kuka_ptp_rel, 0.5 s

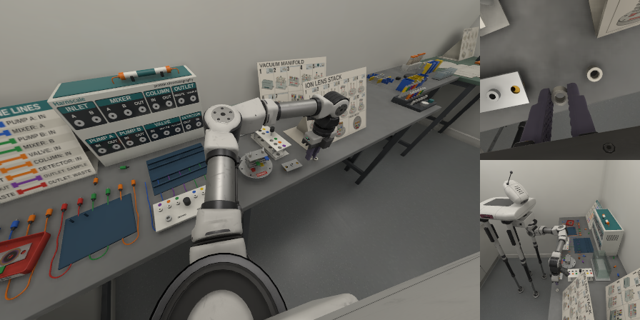R joints 5 104 94 84 76 88 -98, 628 -427 46, 0 0 -100, 16 -99 0, 18. Torso joints 612. Base. Camera 248 -21 505, 67 -18 -72, -26 -96 0

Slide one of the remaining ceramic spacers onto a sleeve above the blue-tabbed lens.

PTP_REL {A1 -8.10, A2 5.75, A3 -7.31, A4 3.82, A5 -5.56, A6 6.11, A7 -3.09}
GRIP(0.0)
